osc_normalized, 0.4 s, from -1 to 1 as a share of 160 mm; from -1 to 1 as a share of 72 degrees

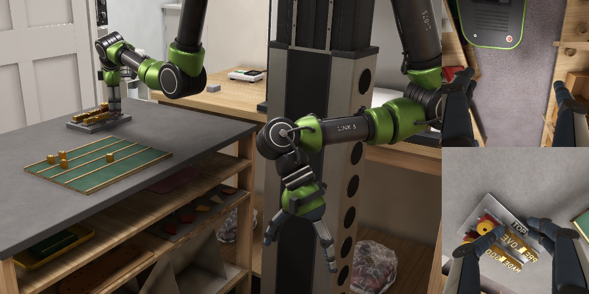R 24 -706 63, 0 0 -100, 53 85 0, 37, tips 0 -27 145, 12 28 146, -12 28 147. L 224 190 -15, 0 0 -100, 0 100 0, 126, tips 0 75 145, 12 -74 147, -12 -74 147. Base. Camera 956 642 533, -69 -63 -36, -68 74 0

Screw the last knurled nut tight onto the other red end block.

[0.010, -0.053, 0.002, 0.000, 0.000, 0.000, 0.25, 0.000, -0.021, 0.004, 0.000, 0.000, 0.000, 0.000, 0.000, 0.000, 0.002, 0.000, -0.001, 0.000, 0.000, 0.000, -1.00, 0.000, 0.000, 0.000, 0.000, 0.000, 0.000, 0.000, 0.000, 0.000, 0.000, 0.000, 0.000]
